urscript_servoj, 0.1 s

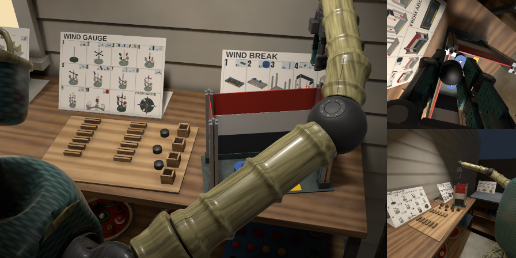R joints 118 38 75 59 108 103 -100, 904 -383 363, -1 1 -100, -87 -50 0, 29. Torso joints 515. Base. Camera -322 -611 1040, 70 38 -61, 45 -89 -3
servoj([2.0565, 0.6587, 1.3023, 1.0277, 1.8881, 1.8049, -1.7389])
rq_move(189)
set_torso([0.515])
set_base([0.000, 0.000, 0.0000])

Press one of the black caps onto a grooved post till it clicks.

servoj([2.0451, 0.6582, 1.2950, 1.0140, 1.8738, 1.7877, -1.7573])
rq_move(212)
set_base([0.000, 0.000, -0.0001])
